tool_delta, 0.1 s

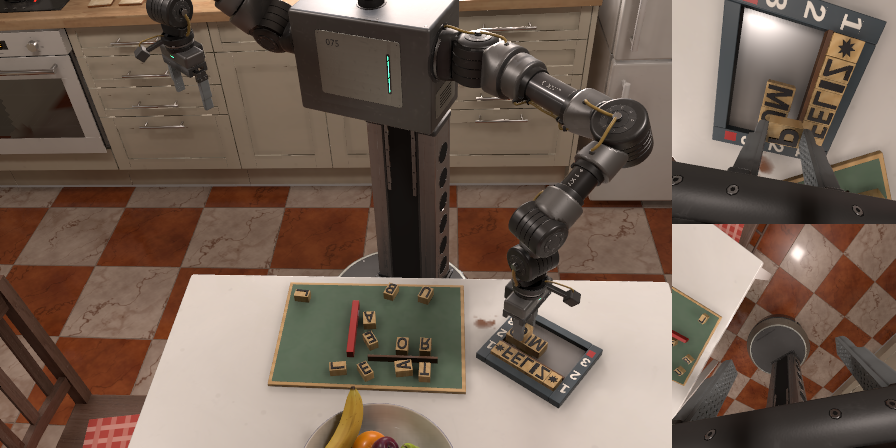R -407 808 1384, 0 100 0, -66 0 75, 110. L 276 1176 949, 0 100 1, -67 0 -74, 35. Camera 1999, -7 66 74, 99 10 0

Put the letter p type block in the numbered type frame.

R500500500 L543490506499501502494
